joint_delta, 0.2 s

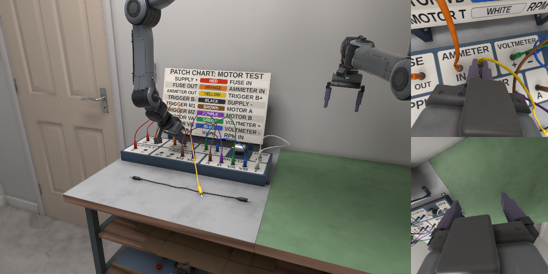R joints -2 4 -31 108 13 -104 18, 369 -78 1121, 0 2 -100, 1 -100 -2, 94. L joints -17 63 -78 73 45 4 73, 147 495 937, 64 -11 -76, -17 -99 0, 10. Torso joints 770. Base. Camera -732 -156 1353, 80 49 -34, 52 -85 1

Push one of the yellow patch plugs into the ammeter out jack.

L501498500497496499500490 B500500500
